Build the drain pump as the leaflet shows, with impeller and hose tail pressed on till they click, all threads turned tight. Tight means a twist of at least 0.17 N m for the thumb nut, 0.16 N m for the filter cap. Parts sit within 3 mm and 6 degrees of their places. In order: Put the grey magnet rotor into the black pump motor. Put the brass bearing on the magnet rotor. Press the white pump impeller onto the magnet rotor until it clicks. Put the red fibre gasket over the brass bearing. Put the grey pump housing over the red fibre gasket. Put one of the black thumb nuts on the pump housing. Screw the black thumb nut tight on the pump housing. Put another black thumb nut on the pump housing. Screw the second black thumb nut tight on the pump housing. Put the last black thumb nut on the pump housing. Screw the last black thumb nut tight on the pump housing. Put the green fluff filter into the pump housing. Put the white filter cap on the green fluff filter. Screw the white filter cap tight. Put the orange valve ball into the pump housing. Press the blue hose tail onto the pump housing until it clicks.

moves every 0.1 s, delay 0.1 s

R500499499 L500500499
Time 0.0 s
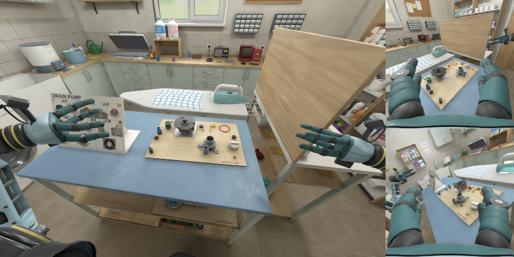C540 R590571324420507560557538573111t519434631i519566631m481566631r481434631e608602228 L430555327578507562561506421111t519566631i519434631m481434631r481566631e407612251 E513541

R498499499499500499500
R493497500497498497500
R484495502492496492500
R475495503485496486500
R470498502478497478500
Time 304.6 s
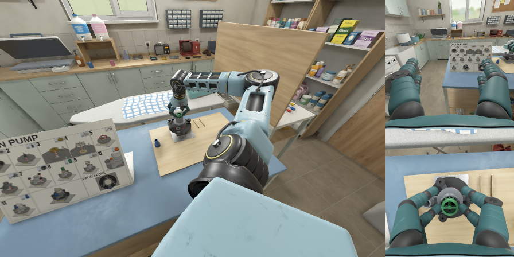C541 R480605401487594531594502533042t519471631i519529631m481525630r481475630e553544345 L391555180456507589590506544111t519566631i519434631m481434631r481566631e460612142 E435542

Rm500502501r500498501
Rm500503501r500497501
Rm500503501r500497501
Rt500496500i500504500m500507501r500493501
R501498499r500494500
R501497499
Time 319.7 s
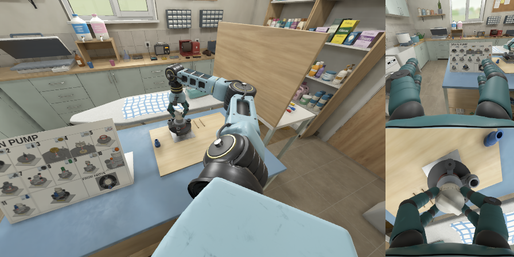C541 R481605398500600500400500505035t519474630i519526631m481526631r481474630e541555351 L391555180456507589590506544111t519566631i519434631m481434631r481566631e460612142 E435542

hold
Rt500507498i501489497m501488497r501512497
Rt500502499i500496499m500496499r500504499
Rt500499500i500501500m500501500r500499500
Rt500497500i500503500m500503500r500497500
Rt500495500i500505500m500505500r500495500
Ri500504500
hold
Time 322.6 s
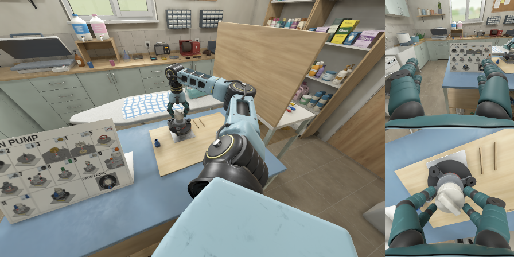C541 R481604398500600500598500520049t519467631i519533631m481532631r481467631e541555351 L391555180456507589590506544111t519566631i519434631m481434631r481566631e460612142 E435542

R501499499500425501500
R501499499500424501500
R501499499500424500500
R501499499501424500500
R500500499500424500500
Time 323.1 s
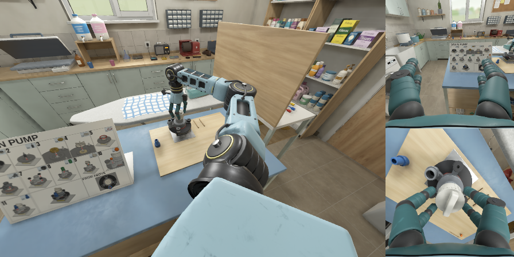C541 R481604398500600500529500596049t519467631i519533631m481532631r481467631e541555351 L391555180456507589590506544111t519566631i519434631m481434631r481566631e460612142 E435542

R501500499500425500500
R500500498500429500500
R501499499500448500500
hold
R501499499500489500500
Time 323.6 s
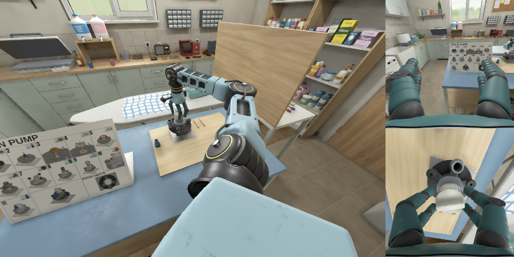C541 R481605398500600500435500576049t519467631i519533631m481532631r481467631e541555350 L391555180456507589590506544111t519566631i519434631m481434631r481566631e460612142 E435542

hold
hold
hold
Rt500505500i500495501m500495501r500505500
hold
Rt500505500i500495500m500495500r500505500
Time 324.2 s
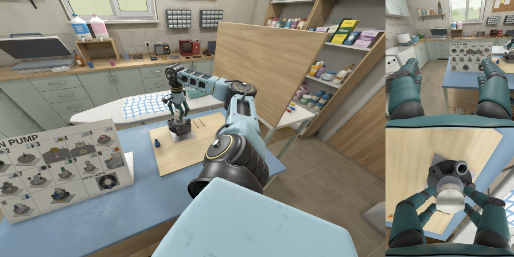C541 R481604398500600500428500569048t519468631i519532631m481532631r481467631e541555350 L391555180456507589590506544111t519566631i519434631m481434631r481566631e460612142 E435542

Rt500503499i500495499m500494499r500506499
Rt500511497i500483495m500482495r500518495
Rt500518495i500472490m500471490r500528490
R501499499500513500500t500511497i500481494m500480494r500519494
R501499498500535500500t499504499i500491497m500489497r500510497
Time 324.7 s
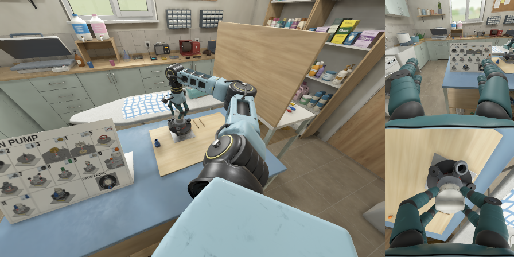C541 R481605398500600500428500569034t519475630i519526630m481526631r481474631e541555350 L391555180456507589590506544111t519566631i519434631m481434631r481566631e460612142 E435542

R501499499500557500500t499502499i500494498m500493498r500507498
R501499499500569500500t499501500i500495499m500494499r500506499
R501499499500574500500t500503500i500492499m500490498r500508498
R501499499500575500500t500507499i500487497m500485496r500514497
R501499499500576500500t500509498i500484496m500483495r500517495
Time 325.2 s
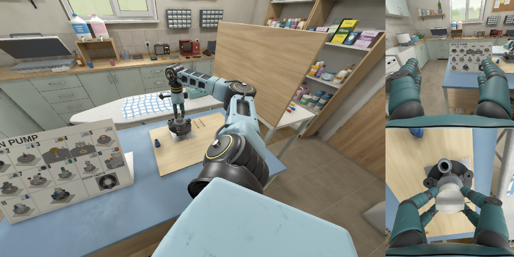C541 R481605398500600500491500600036t519474630i519526630m481527631r481473631e541555350 L391555180456507589590506544111t519566631i519434631m481434631r481566631e460612142 E435542

R501499499500576500500i500486496m500484496r500515496
R501499498501576500500t500506499i500488497m500487497r500513497
R501499498501576500500t500505499i500491498m500489498r500511498
R501499498500576500500t500504499i500492498m500491498r500509498
R501499498500576500500t499503499i500493498m500492498r500508498
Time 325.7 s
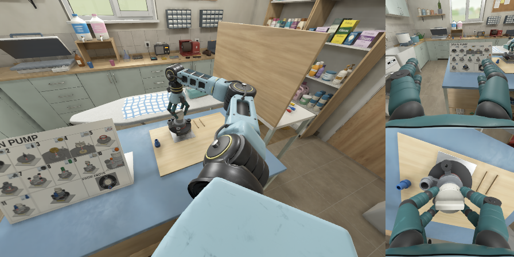C541 R481605398500600500583500555035t519474630i519526631m481526631r481473631e541555350 L391555180456507589590506544111t519566631i519434631m481434631r481566631e460612142 E435542

R501499498500575500500i500494498m500493498r500507498
R501499498500575500500m500492498r500508498
R501499498500576500500t500506499i500491498m500489497r500512497
R501499498500576500500t500508498i500488497m500486496r500515496
R501499498500576500500t500509498i500487497r500516496
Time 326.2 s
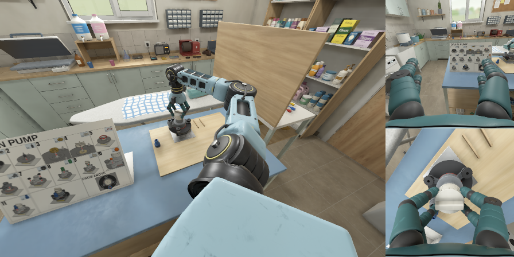C541 R481605398500600500588500453036t519473630i519526630m481526631r481473631e541555350 L391555180456507589590506544111t519566631i519434631m481434631r481566631e460612142 E435542

R501499498500576500500m500486496
R501499498500576500500t500508498r500515496
R501499498500575500500
R501499498500575500500t500507498i500489497m500487496r500513496
R501499498500575500500
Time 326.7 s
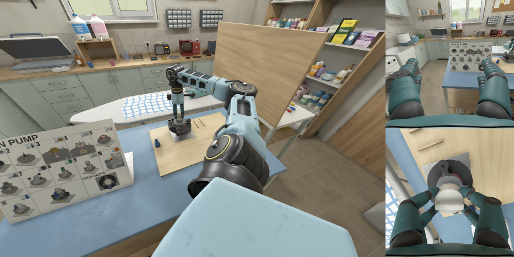C541 R481605398500600500501500400035t519474630i519525630m481526631r481473631e542555350 L391555180456507589590506544111t519566631i519434631m481434631r481566631e460612142 E435542

R501499498500576500500t499506499m500488497r500513497
R501499499499576500500
R501499499500576500500t499507498i500488497m500487496r500515496
R501499499500576500500
R501499498500563500500
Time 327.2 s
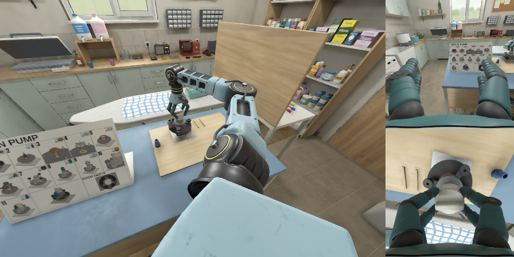C541 R481605398500600500412500452035t519474630i519525630m481526630r481473631e541555350 L391555180456507589590506544111t519566631i519434631m481434631r481566631e460612142 E435542

R501499498500540501500
hold
Ri500487496m500485496
hold
hold
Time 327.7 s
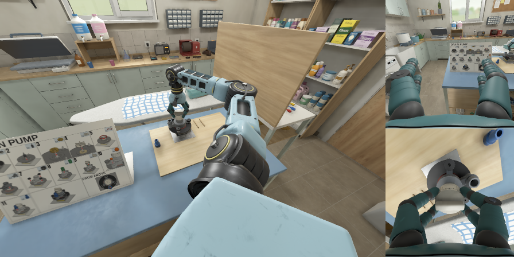C541 R481605398500600500400499506035t518474630i519526630m481527630r481474630e542555350 L391555180456507589590506544111t519566631i519434631m481434631r481566631e460612142 E435542

Rt500506499i500490497m500488497r500511497
Rt500502499i500497499m500496499r500504499
Rt500499500i500501500m500501500r500499500
R501499499500500500500t500497500i500503500m500503500r500497500
Rt500495500i500504500m500504500r500495500
R500499499t500496500r500496500
Rt500498500
R500499499t500499500i500502500
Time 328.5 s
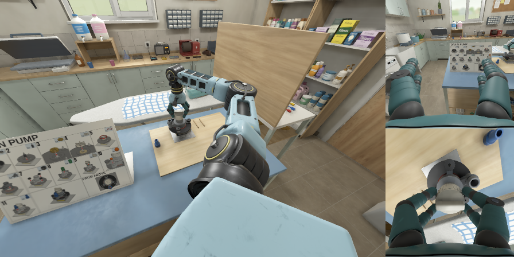C541 R481605398500600500400500506044t519470630i519530630m481531630r481469630e541555350 L391555180456507589590506544111t519566631i519434631m481434631r481566631e460612142 E435542

R501499499500496500500t500498501i500502501
R501499499500476500500m500501500r500499500
R501498499500453500500
R501499499500436500500m500502501r500499501
R501499499500428500500i500501500
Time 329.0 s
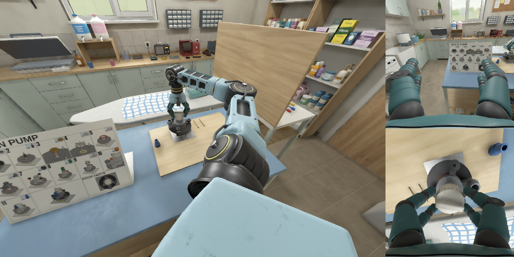C541 R481605398500600500403500476049t519467631i519532631m481532630r481468630e541555350 L391555180456507589590506544111t519566631i519434631m481434631r481566631e460612142 E435542

R501499499501425500500
R501499499501424500500
R501499499501424500500
R501499499500425500500
R500499499500425500500
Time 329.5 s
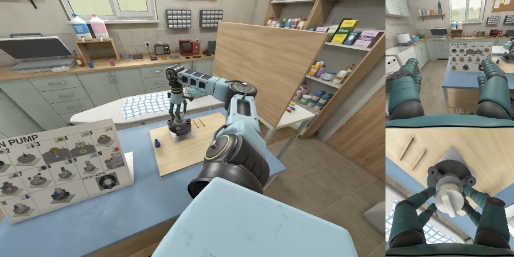C541 R481605398500600500474500403049t519467631i519533631m481534631r481467631e542555350 L391555180456507589590506544111t519566631i519434631m481434631r481566631e460612142 E435542

R500499499500425500500
R500499500501424500500
R501499500501424500500
R501499499501424500500
R501499499500424500500
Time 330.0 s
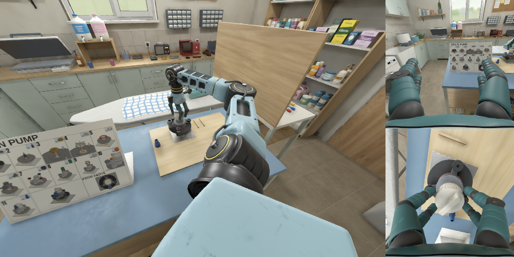C541 R481605398500600500572500431049t519467631i519533631m481534631r481467631e541555350 L391555180456507589590506544111t519566631i519434631m481434631r481566631e460612142 E435542

R501499499500425500500
R500500499500425500500
R500500499500425500500
R500499499500424500500
R501499499500424500500
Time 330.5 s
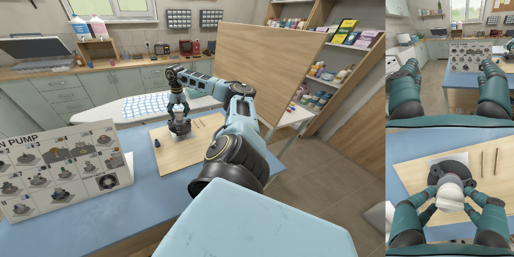C541 R481605398500600500595500530049t519467631i519533631m481534631r481467631e541556351 L391555180456507589590506544111t519566631i519434631m481434631r481566631e460612142 E435542

R501499499500424500500
R501499499500424500500
R501499499500425501500
R501499499500425501500
R501499499500425500500
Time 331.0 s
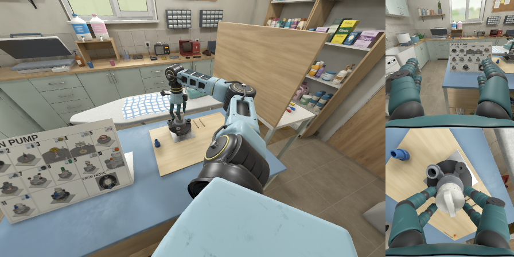C541 R481605398500600500519500598049t519467631i519533631m481534631r481467631e541556351 L391555180456507589590506544111t519566631i519434631m481434631r481566631e460612142 E435542

R501499499500424500500
R500499498500428500500
R500499499500448500500
R501499499500471500500
hold
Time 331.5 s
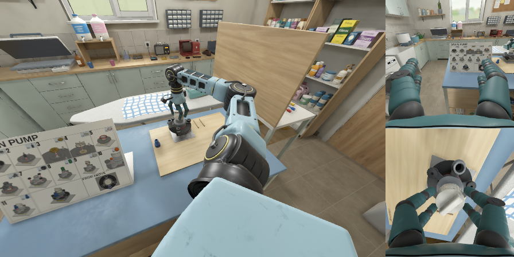C541 R481605398500600500431500573049t519467631i519533631m481534631r481467631e541556350 L391555180456507589590506544111t519566631i519434631m481434631r481566631e460612142 E435542

hold
hold
hold
Rt500505501i500495500m500495500r500505500
hold
Rt500505500i500495500m500495500r500505500
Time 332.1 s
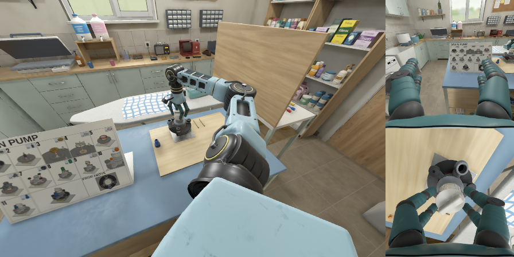C541 R481605398500600500427500569046t519470631i519532631m481532631r481469631e541556351 L391555180456507589590506544111t519566631i519434631m481434631r481566631e460612142 E435542

Rt500503499i500495499m500494499r500506499
Rt500511497i500484496m500483496r500517496
Ri500483495m500483495r500517495
R500499499500513500500t500510498i500484496m500484496
R500500499500536500500t500507499i500488498m500487497r500513497
R500500499500557500500t500505499i500491498m500490498r500510498
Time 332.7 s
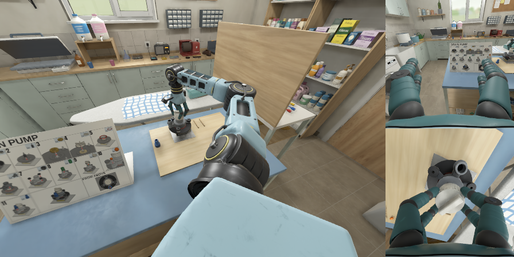C541 R481605398500600500432500574035t519475630i519526631m481527631r481474631e541556350 L391555180456507589590506544111t519566631i519434631m481434631r481566631e460612142 E435542

R500500499501569500500t500504499i500493498m500492498r500508498
R501500499501574500500t500503500i500494499m500494499r500506499
R501500499500575500500t500502500i500496499m500495499r500505499
R501500499500576501500m500495499
R501500499500576500500r500505499
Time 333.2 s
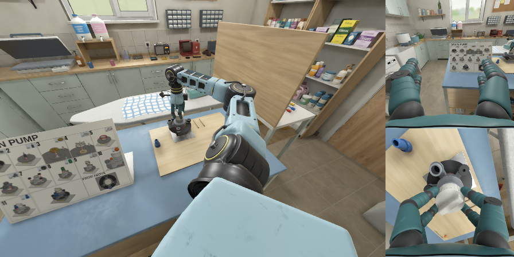C541 R481605398500600500523500597037t519474631i519527631m481528631r481473631e541556351 L391555180456507589590506544111t519566631i519434631m481434631r481566631e460612142 E435542

R501500499500576500500m500496499r500504499
R501500499500576500500i500496499
R501500499500575500500
R501500499500575500500m500495499r500505499
R501500499500576500500i500495499m500494499r500506499
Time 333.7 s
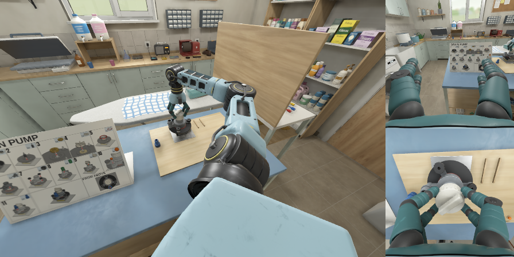C541 R481605398499600500597501526037t519474631i519527631m481528631r481473631e541556350 L391555180456507589590506544111t519566631i519434631m481434631r481566631e460612142 E435542

R501500499500576500500t499503499i500494499m500493499
R501500498500576500500
R501500498500576500500m500494499
R501500498500576500500t500505499i500493499m500493499r500508498
R501500498500575500500t500507498i500491498m500491498r500511497
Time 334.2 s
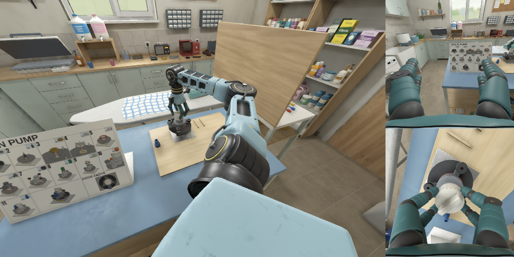C541 R481606398499600500569501427037t518473631i519527631m481527631r481473631e541555350 L391555180456507589590506544111t519566631i519434631m481434631r481566631e460612142 E435542

R501500498499575500500m500489498r500512497
R501500498499575500500m500490498r500511497
R501500498499576500500t500506499
R501500498500576500500
R501499498500576500500t500507499i500491498
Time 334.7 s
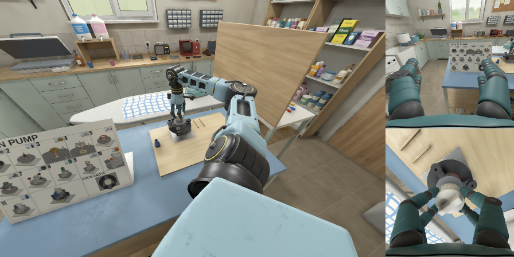C541 R481606398499600500469500405036t519474630i519526630m481527631r481473631e542555350 L391555180456507589590506544111t519566631i519434631m481434631r481566631e460612142 E435542

R500499498500576500500
R500500498500576500500t500506499
R500500498500576500500i500492499m500491498r500510498
R500500498500563500500t500505499i500493499m500492498r500509498
R500499498500540501500t500504499
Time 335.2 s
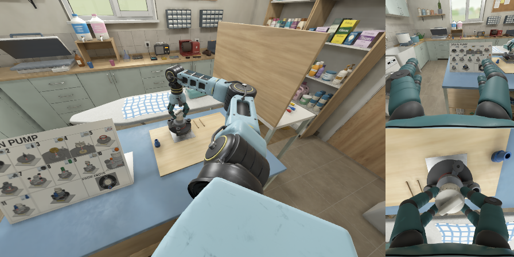C541 R481606398500600500402500482036t519474631i519527631m481527631r481473631e541556350 L391555180456507589590506544111t519566631i519434631m481434631r481566631e460612142 E435542

Ri500494499m500493499r500508499
hold
R501499499500501500500
Rr500508498
hold
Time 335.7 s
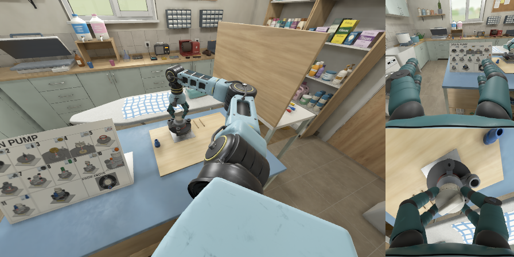C541 R481606398500600500400500507036t519474630i519527631m481528631r481473631e541555350 L391555180456507589590506544111t519566631i519434631m481434631r481566631e460612142 E435542

Rt500503500i500495499m500495499r500506499
Rt500501500i500498500m500498500r500502500
Rt500499500i500501500m500501500r500499500
Rt500497500i500503500m500503500r500497500
Rt500495500i500505500m500505500r500495500
Rt500494500i500506500m500506500r500494500
Ri500504500m500503500r500496500
Ri500502500
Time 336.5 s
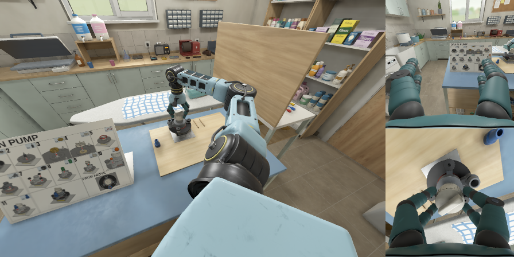C541 R481606398500600500400500506048t519468631i519532631m481533631r481468631e541556350 L391555180456507589590506544111t519566631i519434631m481434631r481566631e460612142 E435542

R501499499500496500500
R501499499500476500500
R501499499500453500500
R501499499500435500500
R501499499500427500500
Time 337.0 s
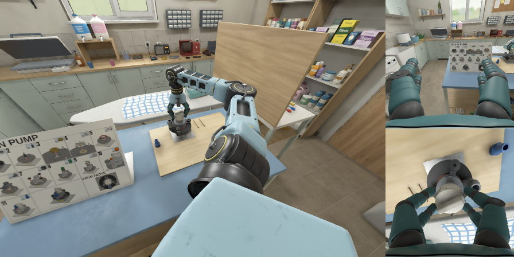C541 R481606398500600500403500475050t519467631i519533631m481533631r481467631e541556350 L391555180456507589590506544111t519566631i519434631m481434631r481566631e460612142 E435542

R501499499500425500500
R500499499500424500500
R500499499500424500500
R500499499501424500500
R501499499501424500500
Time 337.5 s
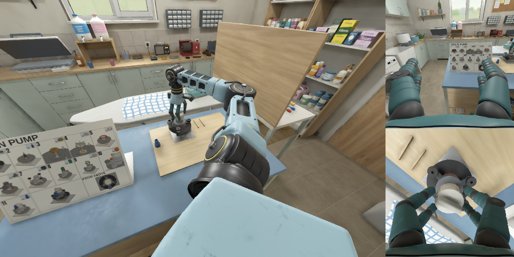C541 R481606398500600500475499403050t519467631i519533631m481533631r481467631e541556350 L391555180456507589590506544111t519566631i519434631m481434631r481566631e460612142 E435542

R501499499501424500500
R501499499500424500500
R501499499500424500500
R500499500500424500500
R500499500500424500500
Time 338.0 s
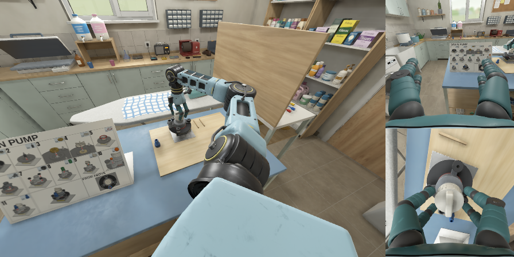C541 R481606398500600500573500432050t519467631i519533631m481533631r481467631e541556350 L391555180456507589590506544111t519566631i519434631m481434631r481566631e460612142 E435542

R500499499500424500500
R500500499500424500500
R501500498500424501500
R501499499500424501500
R501499499500424501500
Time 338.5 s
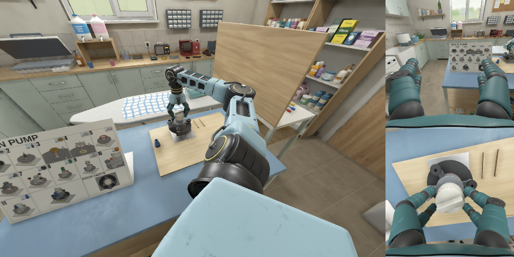C541 R481606398500600500595500533050t519467631i519533631m481533631r481467631e541557351 L391555180456507589590506544111t519566631i519434631m481434631r481566631e460612142 E435542

R500499499501427500500
R500499499501447500500
hold
hold
hold
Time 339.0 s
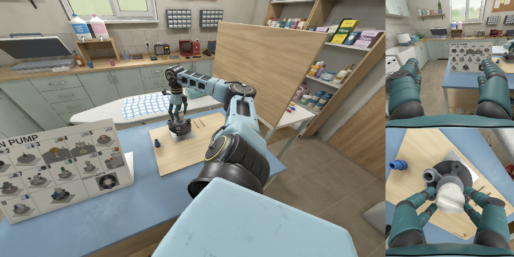C541 R481606398500600500544500590050t519467631i519533631m481533631r481467631e541556350 L391555180456507589590506544111t519566631i519434631m481434631r481566631e460612142 E435542

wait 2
Rt500505500i500495500m500495500r500505500
hold
Ri500495500m500495500r500505500
Rt500503500i500495499m500494499r500506499
Rt500513497i500480495m500479494r500520494
Rt500521493i500468487m500467487r500532487
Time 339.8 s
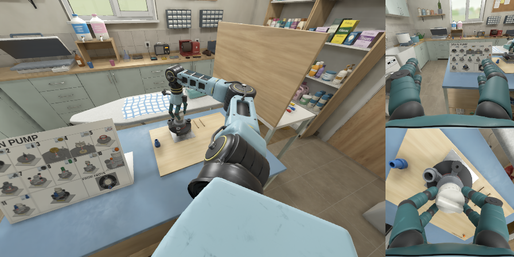C541 R481606398500600500544500590040t519472631i519529631m481529631r481472631e541556350 L391555180456507589590506544111t519566631i519434631m481434631r481566631e460612142 E435542

R501499499500511500500t500515496i500476492m500475492r500525492
R501499499500531500500t499507498i500486496m500486496r500515496
R501499499500551500500t499503500i500492498m500491498r500509498
R501500499500562500500t499502499i500493498m500492498r500508498
R501500499500566500500t500503499
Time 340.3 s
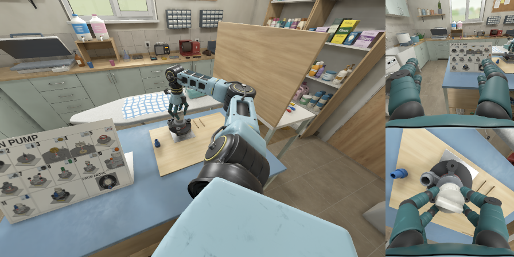C541 R481606398500600500566500575035t519474630i519526630m481526631r481474631e541556350 L391555180456507589590506544111t519566631i519434631m481434631r481566631e460612142 E435542

R501500498500567500500t500505499i500491498m500491498r500510498
R501499498500567500500t500508498i500488497m500487496r500515496
R501499498500568500500t500509498i500485496m500485495r500517495
R501499499500568500500
R501499499500568500500i500486496m500485496
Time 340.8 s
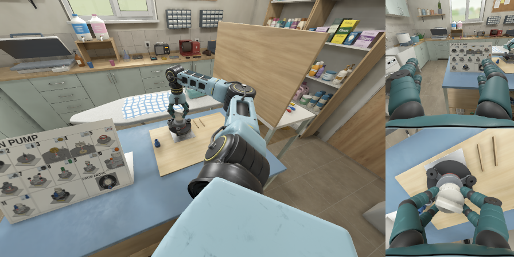C541 R481606398500600500600500490035t519474630i519526630m481526631r481473631e541556350 L391555180456507589590506544111t519566631i519434631m481434631r481566631e460612142 E435542

R501499498500563500500m500486496r500515496
R501499498500554500500
R501499499500543500500
R501499499500533500500t499506499i500490498m500489498r500512497
R501499499500523500500t499507499i500488497m500487497r500514497
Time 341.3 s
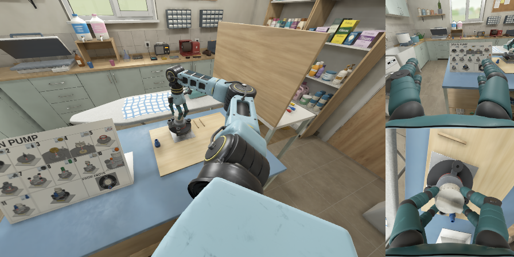C541 R481606398500600500559500419035t519474630i519526630m481526630r481473631e541556350 L391555180456507589590506544111t519566631i519434631m481434631r481566631e460612142 E435542

R501499499500514500500i500487497m500486497r500515496
hold
Ri500488497m500487496r500514496
Ri500489498m500488497r500513497
Rt500506499i500490498m500489497r500512497
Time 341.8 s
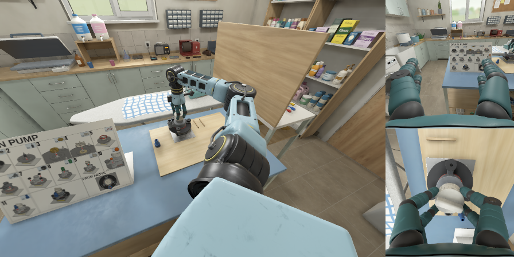C541 R481606398500600500542500409037t519473630i519526630m481527631r481473631e541556350 L391555180456507589590506544111t519566631i519434631m481434631r481566631e460612142 E435542

Rt500505499i500493498m500492498r500509498
Rt500502499i500497499m500497499r500503499
Rt500499500i500501500m500501500r500499500
Rt500497500i500503500m500503500r500497500
Rt500495500i500505500m500504500r500495500
Ri500504500
Rt500498500
Rt500499500i500502500m500502500
Ri500502500m500502500
Rr500499500
Rt500499501
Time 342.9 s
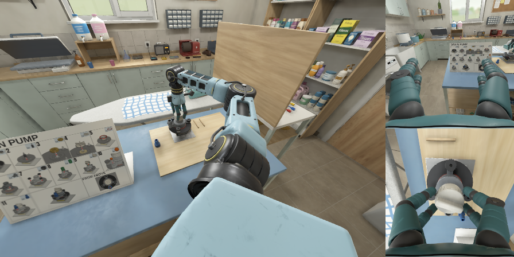C541 R481606398500600500541500409048t519468630i519532630m481532631r481468631e541556350 L391555180456507589590506544111t519566631i519434631m481434631r481566631e460612142 E435542

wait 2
R500486498500499500500
R501471498501497500500
R503452498501494500500i500501501
R510444496500490500500
R529460492500486500500
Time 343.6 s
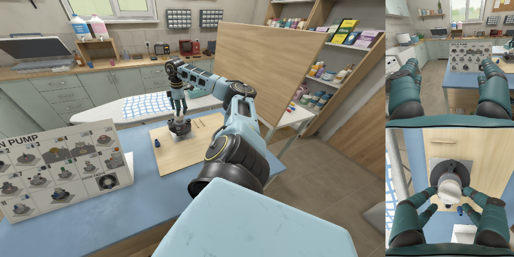C541 R482596398499600501545501411049t519467631i519533631m481533631r481467631e541556350 L391555180456507589590506544111t519566631i519434631m481434631r481566631e460612142 E435542

R549484486500484499500e545436475
R565509481500484499500e555429463
R573522478499485500500
R576531478498487501500
R575534479498487501500
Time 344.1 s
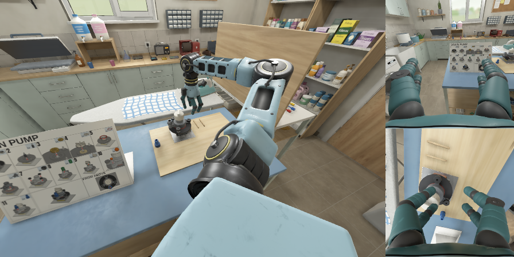C541 R502594393500600502563501423050t519467631i519533631m481533631r481467631e556536341 L391555180456507589590506544111t519566631i519434631m481434631r481566631e460612142 E435542

R574534480499487500500
R573533479499487500500
R573533479500487499500e527494465
R573533479500487499500
R572533480500486499500
